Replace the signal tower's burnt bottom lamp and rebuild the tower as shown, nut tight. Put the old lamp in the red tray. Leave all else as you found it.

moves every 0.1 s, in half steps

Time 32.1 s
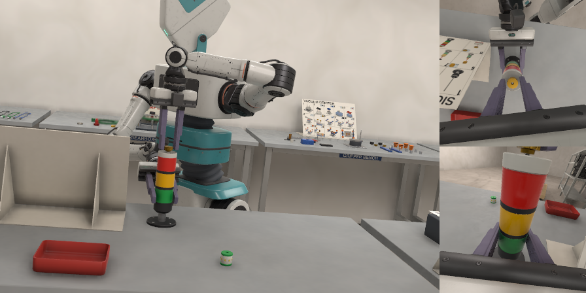C509 R470606644524534409403500474055e409593764 L468569652500600500592500539033e543509650

L500500500500616500500
L500500500500618500500e497508497
L500500500500618500500
L500500500500618500500
L500502500500612500500e497506497
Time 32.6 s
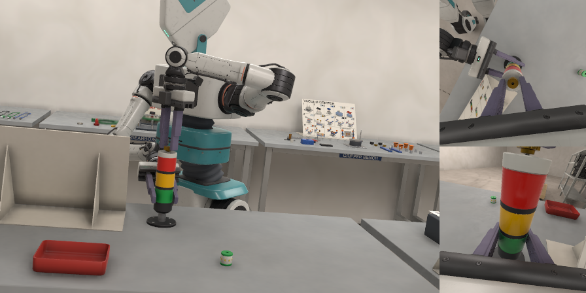C509 R470606644524534409403500474055e409593764 L468569652500600500568501426033e543513649

L500502498498604500500
L500500500498578500467
L500500500500536500500
hold
L500500500500500500500
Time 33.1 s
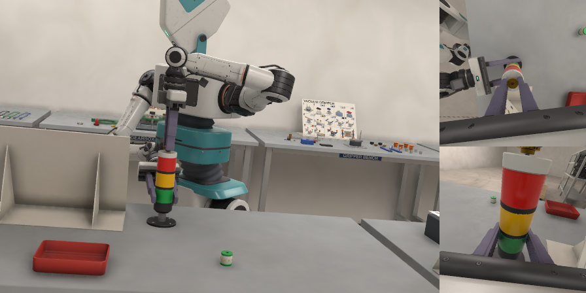C509 R470606644524534409403500474055e409593764 L468569652500600500528500404025e543514648

hold
hold
L500500500500478500500
L500500500500438500500
L500500500500406500500e499488504
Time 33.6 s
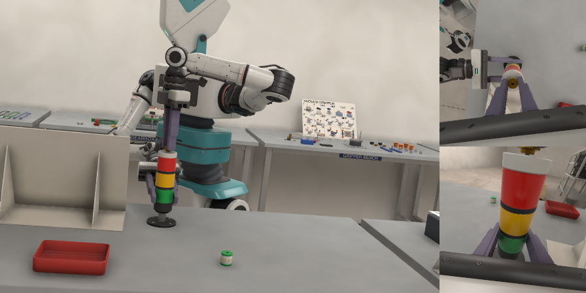C509 R470606644524534409403500474055e409593764 L468569652500600500556500417024e543513648

L500500500500390500500
L500500500500384500500
L500500500500382500500e499486504
L500500500500382500500
L500500500500384500500
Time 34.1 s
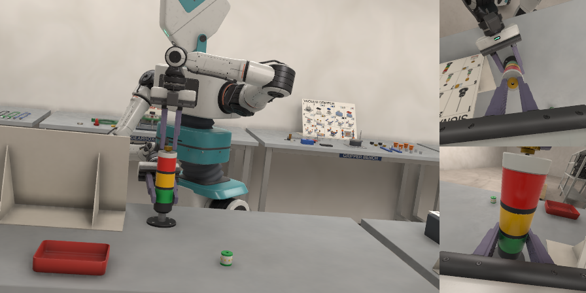C509 R470606644524534409403500474055e409593764 L468569652500600500599500514024e543510649

L500500500500384500500e501488504
L500500500500382500500
L500500500500382500500
L500500500500382500500e503486505
L500500500500382500500
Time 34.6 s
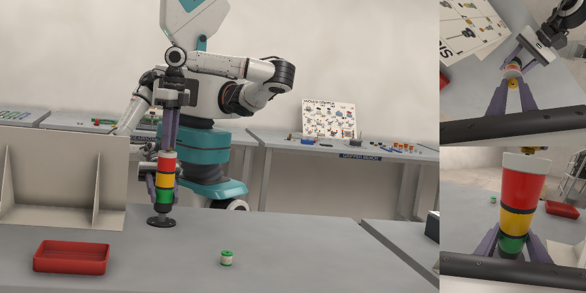C509 R470606644524534409403500474055e409593764 L468569652500600500531500595024e543507650

L500500500500382500500
L500500500500382500500e503488505
L500500500500384500500
L502500500500384500500
L502500500500382500500e503486507
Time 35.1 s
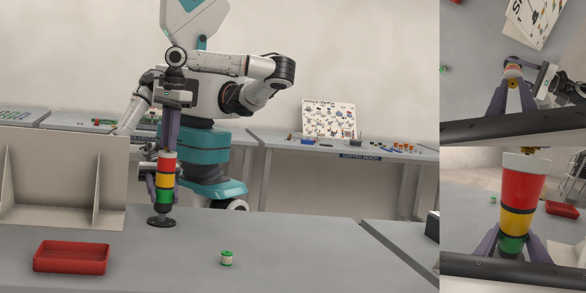C509 R470606644524534409403500474055e409593764 L468569651500600500428500569024e543504651

L500500500500382500500
L500500500500382500500
L500500500500382500500e500482508
L500500502500384500500
L500500502500384500500
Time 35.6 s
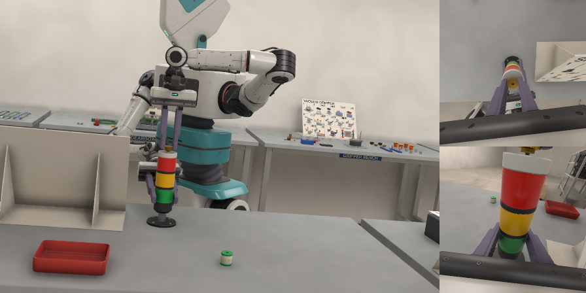C509 R470606644524534409403500474055e409593764 L468569651500600500406500465024e544500653

L500500502500382500500
L500500500500386500500e498480510
L500500500500394500500
L500500500500422500500
L500500500500464500500
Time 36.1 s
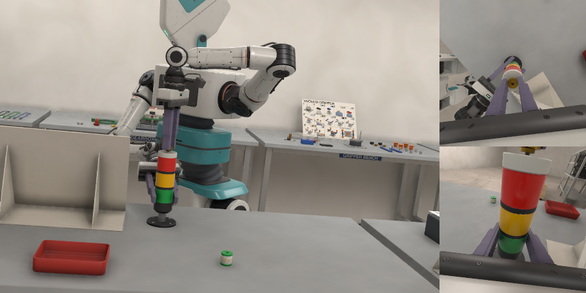C509 R470606644524534409403500474055e409593764 L468568652500600500469500405024e543496655

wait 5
L500502500
hold
hold
L500502500500500500510
L500502500500500500509
hold
hold
